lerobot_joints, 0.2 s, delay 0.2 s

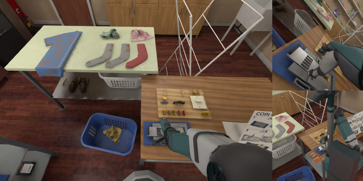R joints -80 35 131 -24 -5, 129 458 81, 6 1 -100, 10 99 1, 68, tips 15 5 124, 21 89 125, 4 88 126. Torso joints 684. Base. Head 85 55. Camera -54 245 825, 5 57 -82, 100 -9 0
{"j1.pos": -80.0, "j2.pos": 35.1, "j3.pos": 131.0, "j4.pos": -23.9, "j5.pos": -5.2, "grip.pos": 71, "thumb_x.pos": 15.3, "thumb_y.pos": 5.1, "thumb_z.pos": 124.4, "index_x.pos": 20.8, "index_y.pos": 88.7, "index_z.pos": 125.3, "middle_x.pos": 3.9, "middle_y.pos": 88.3, "middle_z.pos": 125.5, "t1.pos": 684.4, "forward.pos": 0.0, "left.pos": 0.0, "turn_left.pos": 0.0, "pan.pos": 84.9, "tilt.pos": 54.9}

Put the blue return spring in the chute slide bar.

{"j1.pos": -79.9, "j2.pos": 33.6, "j3.pos": 131.2, "j4.pos": -22.6, "j5.pos": -5.2, "grip.pos": 71, "thumb_x.pos": 15.3, "thumb_y.pos": 5.3, "thumb_z.pos": 124.4, "index_x.pos": 20.7, "index_y.pos": 88.7, "index_z.pos": 125.3, "middle_x.pos": 4.0, "middle_y.pos": 88.2, "middle_z.pos": 125.6, "t1.pos": 684.4, "forward.pos": 0.0, "left.pos": 0.0, "turn_left.pos": 0.0, "pan.pos": 84.8, "tilt.pos": 54.9}
